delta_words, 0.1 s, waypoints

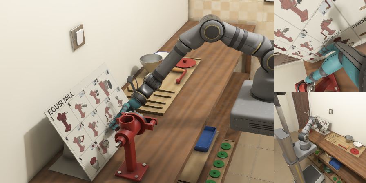R -136 772 1223, -41 -1 -91, -54 81 24, 79, tips 13 -8 104, 18 83 105, 3 84 105. Base. Camera 909, -4 47 88, 100 8 0

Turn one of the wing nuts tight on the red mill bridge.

R right 14 down 16 near 6 tipright 1 close 4t500505501i500500500m500500500 B500501500
